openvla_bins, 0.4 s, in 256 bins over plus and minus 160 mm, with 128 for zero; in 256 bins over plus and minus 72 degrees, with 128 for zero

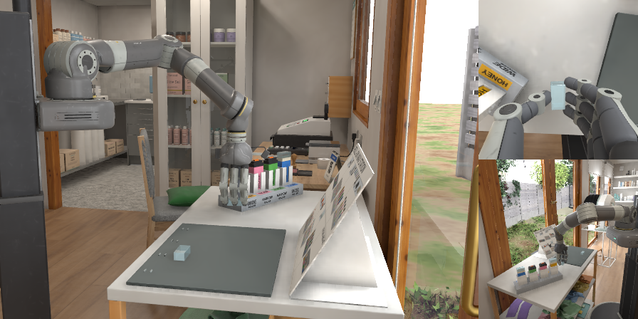R -11 117 1478, -1 99 14, -12 14 -98, 21, tips 0 -23 175, 30 19 178, 0 21 178, -30 21 178. Base. Camera 438, 1 -99 -17

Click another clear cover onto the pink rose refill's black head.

136 65 140 124 107 123 11 128 128 128 128 128 128 128 128 128 128 128 128 128 128 128
